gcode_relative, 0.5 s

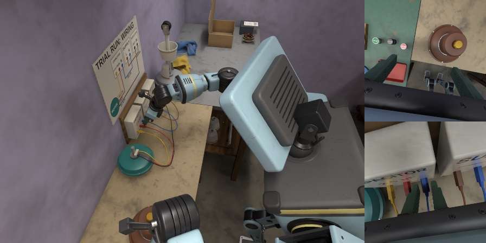R 716 -301 84, 49 0 -87, 1 -100 1, 24. L 453 295 298, 25 0 -97, -1 -100 0, 110. Base. Camera 346 452 922, 16 -67 -72, -98 -22 -2

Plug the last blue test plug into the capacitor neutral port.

T1 G91 G1 X-14.3 Y-0.2 Z16.9
